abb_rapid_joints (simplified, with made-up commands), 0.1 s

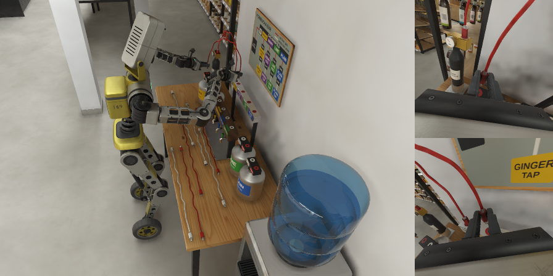R joints 78 7 -67 77 28 -47 45, 646 109 393, 81 51 -30, 53 -85 0, 16. L joints 44 85 -57 119 5 -49 88, 524 430 292, 92 27 -30, 28 -96 0, 16. Torso joints 436. Base. Camera 65 -1419 1321, 19 72 -67, 97 -22 4
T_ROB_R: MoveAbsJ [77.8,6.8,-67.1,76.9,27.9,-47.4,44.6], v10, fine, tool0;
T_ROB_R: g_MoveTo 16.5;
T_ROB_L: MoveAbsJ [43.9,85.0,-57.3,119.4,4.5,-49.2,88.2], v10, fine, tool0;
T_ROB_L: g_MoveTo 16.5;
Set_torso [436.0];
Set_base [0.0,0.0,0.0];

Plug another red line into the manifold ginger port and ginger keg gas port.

T_ROB_R: MoveAbsJ [76.5,6.9,-67.3,77.1,26.0,-46.6,45.3], v60, fine, tool0;
T_ROB_R: g_MoveTo 0.4;
T_ROB_L: MoveAbsJ [42.8,84.5,-57.8,118.8,2.6,-49.0,89.7], v50, fine, tool0;
T_ROB_L: g_MoveTo 0.0;
Set_base [0.1,0.0,0.0];
